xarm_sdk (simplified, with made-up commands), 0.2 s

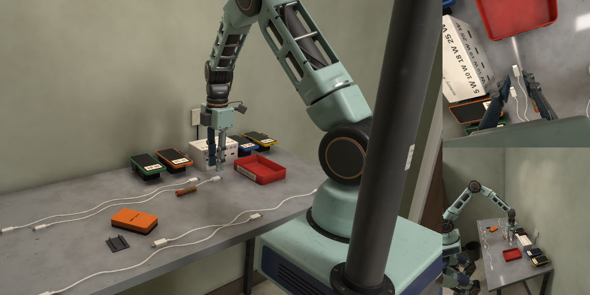R 539 -98 863, 1 -1 -100, -100 9 -1, 32. Base. Camera -269 574 1316, 71 -61 -36, -64 -77 3
arm.set_servo_cartesian([539.4, -97.7, 863.0, -179.6, -0.4, -94.9])
arm.set_gripper_position(199)
base.move(0.0, 0.0, 0.0)

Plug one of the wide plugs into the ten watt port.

arm.set_servo_cartesian([539.1, -95.7, 846.0, -179.7, 0.1, -94.9])
arm.set_gripper_position(162)
base.move(0.0, 0.1, 0.0)
